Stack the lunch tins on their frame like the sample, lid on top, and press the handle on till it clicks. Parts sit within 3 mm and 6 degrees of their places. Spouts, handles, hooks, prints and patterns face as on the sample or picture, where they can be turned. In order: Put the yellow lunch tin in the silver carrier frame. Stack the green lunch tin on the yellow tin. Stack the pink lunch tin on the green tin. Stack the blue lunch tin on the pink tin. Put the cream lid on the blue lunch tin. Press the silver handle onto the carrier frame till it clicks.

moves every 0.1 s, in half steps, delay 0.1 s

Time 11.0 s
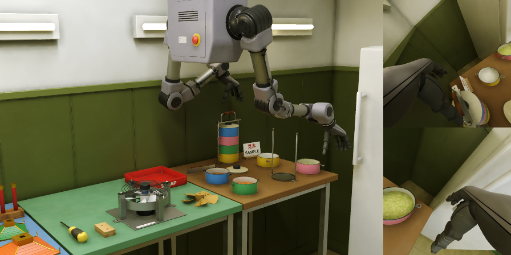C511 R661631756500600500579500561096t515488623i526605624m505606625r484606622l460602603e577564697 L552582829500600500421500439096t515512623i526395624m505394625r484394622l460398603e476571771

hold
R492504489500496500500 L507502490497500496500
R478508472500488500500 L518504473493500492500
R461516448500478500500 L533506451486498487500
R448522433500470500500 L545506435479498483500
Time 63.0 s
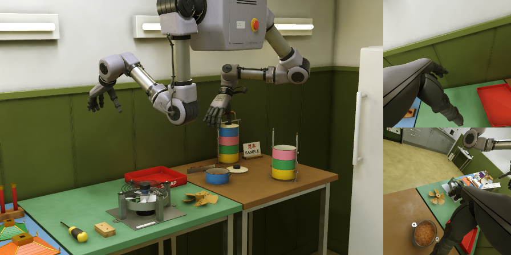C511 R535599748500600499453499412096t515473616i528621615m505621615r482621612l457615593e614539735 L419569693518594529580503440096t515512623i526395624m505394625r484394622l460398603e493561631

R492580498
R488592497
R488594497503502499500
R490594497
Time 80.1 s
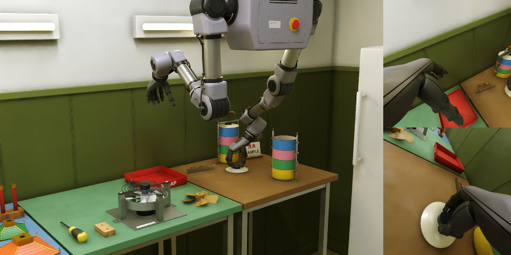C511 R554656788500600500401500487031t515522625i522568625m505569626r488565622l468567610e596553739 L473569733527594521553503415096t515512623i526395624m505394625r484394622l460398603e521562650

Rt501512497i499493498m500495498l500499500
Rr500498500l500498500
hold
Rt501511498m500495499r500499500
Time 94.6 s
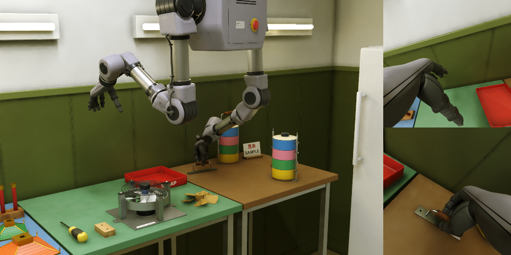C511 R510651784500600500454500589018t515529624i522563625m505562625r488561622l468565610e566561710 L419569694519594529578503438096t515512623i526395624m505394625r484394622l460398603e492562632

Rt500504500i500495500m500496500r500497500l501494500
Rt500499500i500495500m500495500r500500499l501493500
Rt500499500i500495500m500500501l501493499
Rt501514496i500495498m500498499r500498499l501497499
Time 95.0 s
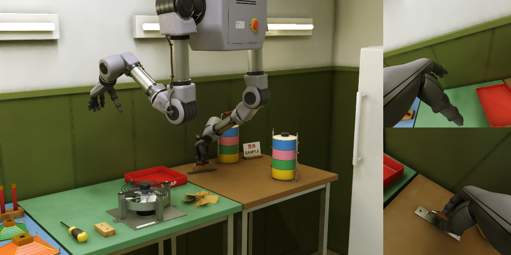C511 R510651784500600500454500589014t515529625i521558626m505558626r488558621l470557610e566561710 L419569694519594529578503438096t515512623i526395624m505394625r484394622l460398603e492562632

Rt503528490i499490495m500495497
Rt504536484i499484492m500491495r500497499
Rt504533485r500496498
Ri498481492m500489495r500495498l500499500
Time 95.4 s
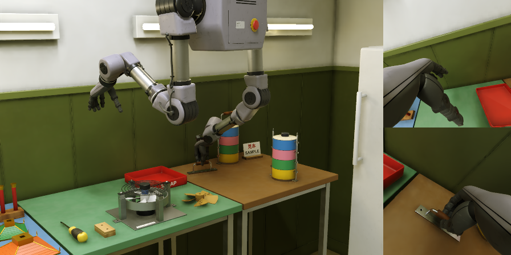C511 R510651784500600500454500589010t515534624i521559625m505559625r488558621l470555609e566561710 L419569694519594529578503438096t515512623i526395624m505394625r484394622l460398603e492562632

Rr500496499
hold
R500496500
R502478501500502500500
R505456503500504500500
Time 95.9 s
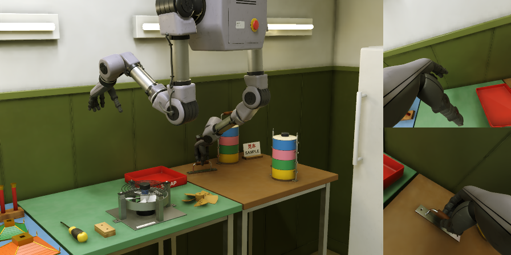C511 R510651784500600500454500589010t515534624i521559625m505559625r488558621l470554609e566561710 L419569694519594529578503438096t515512623i526395624m505394625r484394622l460398603e492562632

R516436508498510499500
R526422515498518499500
R537420520498526499500
R544422524498532499500
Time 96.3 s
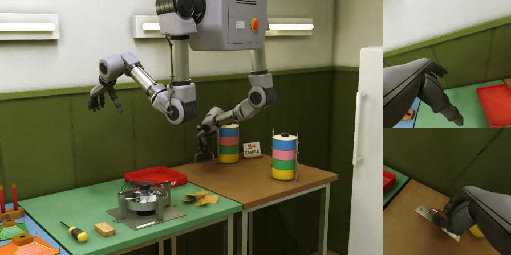C511 R513638786500600499461500592010t515534624i521559625m505559625r488558621l470554609e573560706 L419569694519594529578503438096t515512623i526395624m505394625r484394622l460398603e492562632

R549424528498534499500r500495498
R550426529498534499500
R550426529499534497500
R550426529499536497500
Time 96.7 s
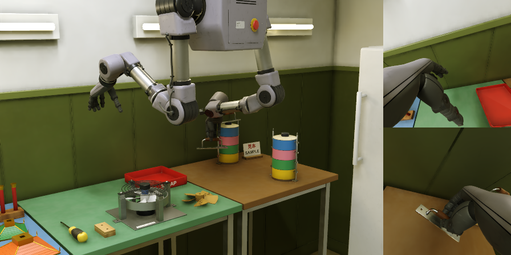C511 R523621791499600498485502599010t515534624i521559625m505559625r488558621l470554609e582559708 L419569694519594529578503438096t515512623i526395624m505394625r484394622l460398603e492562632

R549428528498536499500
R549428526498534499500
R549426526498534499500
R549426528498534499500
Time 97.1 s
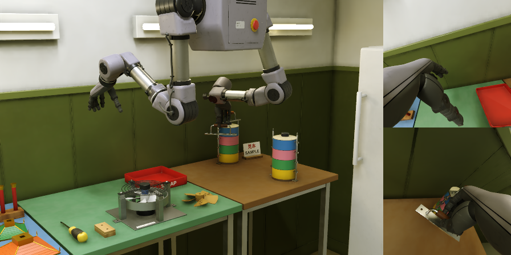C511 R534605797499600497511503599010t515534624i521559625m505559625r488558621l470554609e590556716 L419569694519594529578503438096t515512623i526395624m505394625r484394622l460398603e492562632

R546430529499534497500
R543438525499530497500
R534448521498524499500
R526464515498516499500
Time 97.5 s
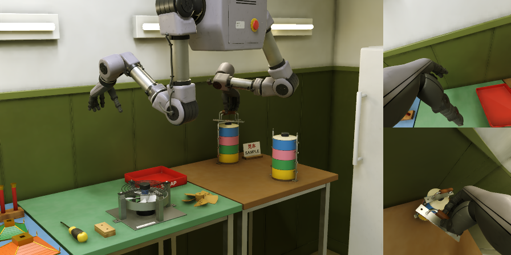C511 R544590802498600496535504593010t515534624i521559625m505559625r488558621l470554609e601550729 L419569694519594529578503438096t515512623i526395624m505394625r484394622l460398603e492562632

R512482508498510499500
hold
R500500500501500498500
hold
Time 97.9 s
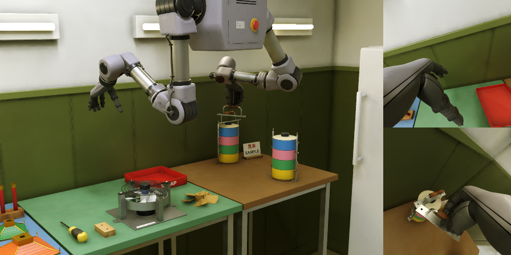C511 R548585804498600495543505590010t515534624i521559625m505559625r488558621l470554609e605545736 L419569694519594529578503438096t515512623i526395624m505394625r484394622l460398603e492562632

hold
B499500499
B494502490
B486506475
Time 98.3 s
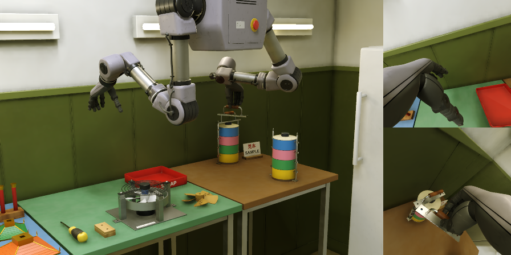C511 R549585804499600496543504590010t515534624i521559625m505559625r488558621l470554609e605546735 L419569695519594529578503438096t515512623i526395624m505394625r484394622l460398603e492562632

B476510459
B468514446
B464516438
B462517434
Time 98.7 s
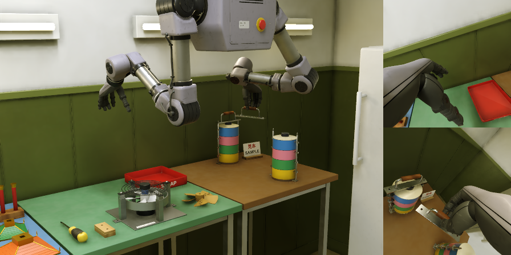C511 R573585789498600496555504584010t515534624i521559625m505559625r488558621l470554609e617546718 L430569698523594526569503428096t515512623i526395624m505394625r484394622l460398603e494562627

Rt503531486i498480491m500490495 B463517436
B467514445
B475510458
B485506474
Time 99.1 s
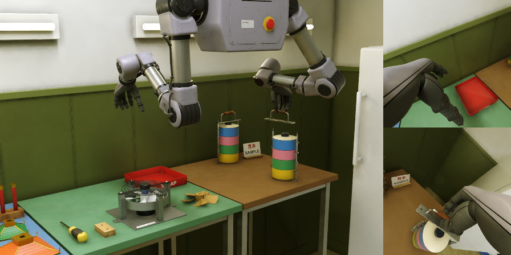C511 R602585764497600496569504572010t515534624i521559625m505559625r488558621l470554609e633546684 L445569701527594521555503416096t515512623i526395624m505394625r484394622l460398603e495561619

B495503490
R498498504
hold
hold
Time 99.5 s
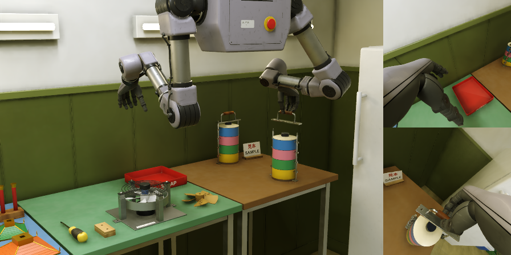C511 R606585760497600497571504570010t515534624i521559625m505559625r488558621l470554609e635546676 L447569701527594520552503415096t515512623i526395624m505394625r484394622l460398603e494562617

hold
hold
R497516501500498500500
R497532501
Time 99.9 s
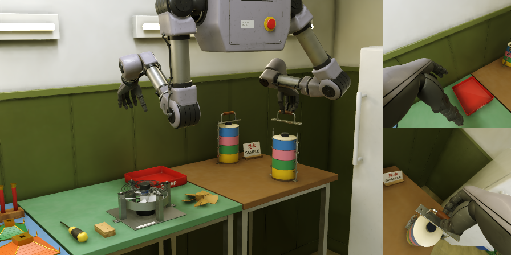C511 R606585760498600497571504570010t515534624i521559625m505559625r488558621l470554609e635546676 L447569701527594520552503415096t515512623i526395624m505394625r484394622l460398603e494562617

R498538499497498501500
R500532500
R499518502
hold
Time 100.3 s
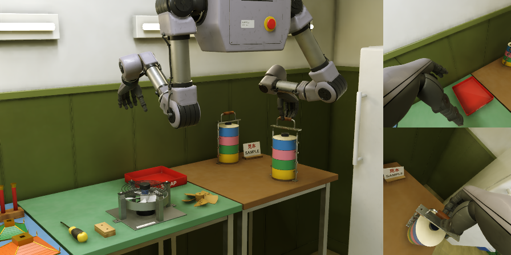C511 R605593760497600495570505571010t515534624i521559625m505559625r488558621l470554609e631549674 L447569701527594520552503415096t515512623i526395624m505394625r484394622l460398603e494562617

hold
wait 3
R499498502
Rr500494498
hold
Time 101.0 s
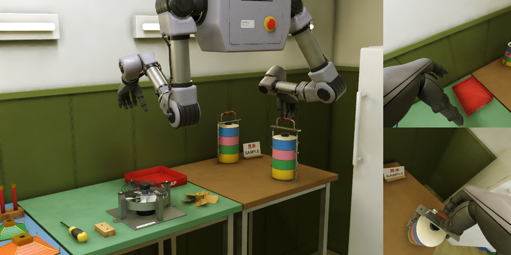C511 R605593760497600495570505571010t515534624i521559625m505559625r488558621l470554609e630549673 L447569701527594520552503415096t515512623i526395624m505394625r484394622l460398603e494562617

hold
R500502500
R500504500502498501500
R501506498
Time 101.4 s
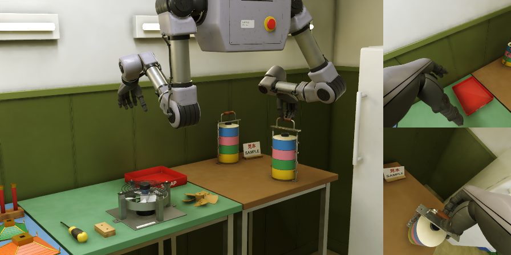C511 R605593760497600495570505571010t515534624i521559625m505558625r488557621l470554609e630549673 L447569701527594520552503415096t515512623i526395624m505394625r484394622l460398603e494562617

R501508498
R500510500
R500510500
R500508500
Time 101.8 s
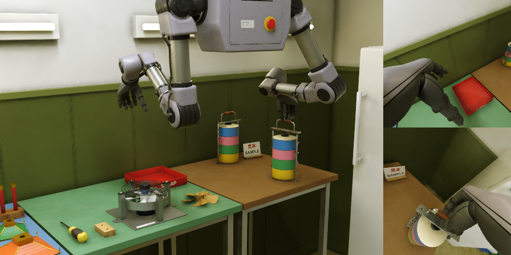C511 R605595760497600496570505572010t515534624i521559625m505558625r488557621l470554609e630549672 L447569701527594520552503415096t515512623i526395624m505394625r484394622l460398603e494562617

R498508499
R500508500
R500504500
hold
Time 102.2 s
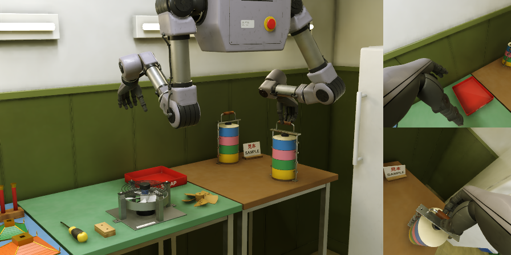C511 R605597760497600496570505572010t515534624i521559625m505558625r488557621l470554609e629550672 L447569701527594520552503415096t515512623i526395624m505394625r484394622l460398603e494562617

hold
R500500500503504499500t502523491i499485494m500493497r500496498
R498502499504506497500t501508498i500495498m500498499r500498499
R497502496504506495500t500499500i500501500m500501500r500501500
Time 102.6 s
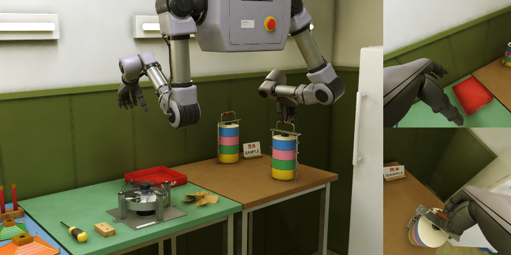C511 R605597760498600497571504570010t515533624i521559625m505559625r488557621l470554609e628550671 L447569701527594520552503415096t515512623i526395624m505394625r484394622l460398603e494562617

R497500496504506495500l500501500
R497492496504504497500i500501500l500502500
R498486499t500499500m500500499r500501500
R500488500t500498500i500503500m500503500r500502500l499504500
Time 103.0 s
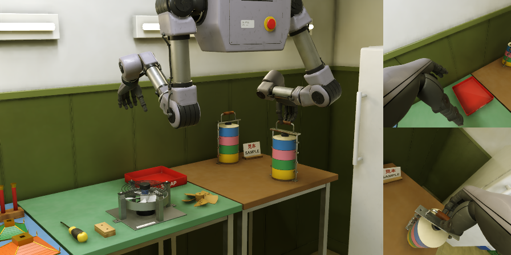C511 R605596760500600500573500568014t515531624i522561625m505560626r488559621l470555609e625552670 L447569701527594520552503415096t515512623i526395624m505394625r484394622l460398603e494562617

Rt500497500m500504500r500503500
Rt500498500m500503500r500503500l499504500
Rr500503500l499506500
R500498500t500502500i500498500m500498500r500498500l500500501
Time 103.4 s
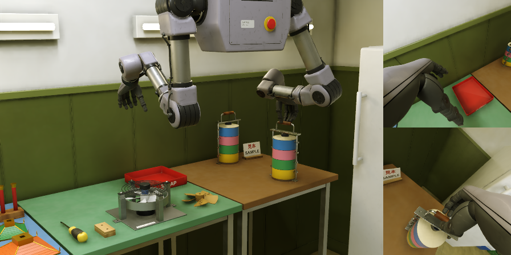C511 R605595760500600500573500568020t515529624i522564625m505564625r488563621l469560609e625552670 L447569701527594520552503415096t515512623i526395624m505394625r484394622l460398603e494562617

R500492500t500505500i499495500m500495500r500496500l501497500
R500488500i499494500m500495500r500495500l501496500
R500490500t500504500i499494500m500495500r500495500l501495500
R500492500t500504500i499494500m500495500r500495500l501496500
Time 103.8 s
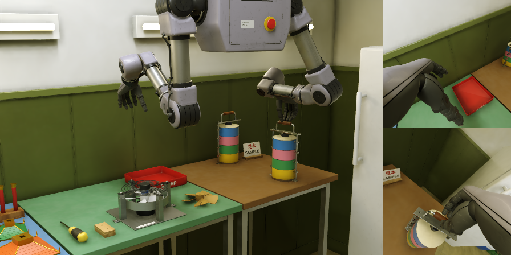C511 R605593760500600500573500568010t515533624i521558626m505559625r488559621l470558609e626552670 L447569701528594520552503415096t515512623i526395624m505394625r484394622l460398603e494562617

Ri499494500m500495500r500495500l501495500
R502500501t500504501i500495500m500495500r500495500
R500504500t500504500m500495500r500496500
R500506500t500505500i500498499l500499500
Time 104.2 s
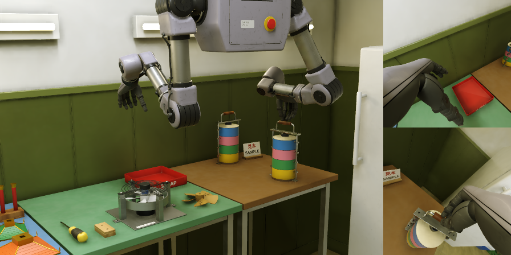C511 R605593760500600500573500568000t515537625i521552626m505553626r489553622l471553609e627551671 L447569701527594520552503415096t515512623i526395624m505394625r484394622l460398603e494562617

R499508497t500506498i500496498m500498499
R500514496t503522491i499488495m500494497
R499518493t504529486i499484493m500492496
R498520490t503519492i499488495m500495498
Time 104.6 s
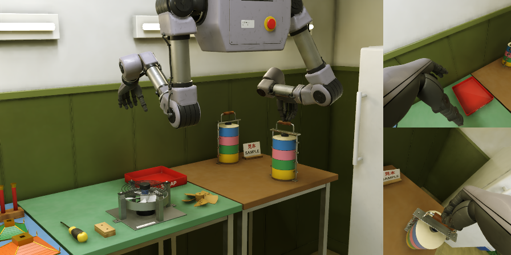C511 R605594760501600501573499568000t514542623i521551625m505550624r489551622l471552609e626551670 L447569701528594520552503415096t515512623i526395624m505394625r484394622l460398603e494561617

R497524488t502513495i499490496m500497499r500496500l501496500
R498528486t502507498i499493498m500498501
Rt502504499i500494498m500499501
hold
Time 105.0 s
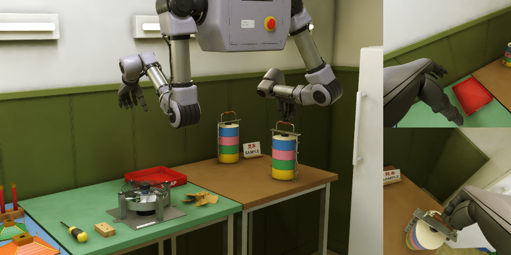C511 R605594760501600502573498568000t514542624i521550626m505551624r489548622l472549609e626552669 L447569702528594521552503415096t515512623i526395624m505394625r484394622l460398603e494561617

hold
R498518490t501504498i500496498m500500501r500501500l500501500
R497512492t501497500i500503500m500506502r499508501l498508501
R497504496t501491501i501511501m500511502r499516501l498511501
R498498499t501489501i501513500m500512502r499512500l498512500
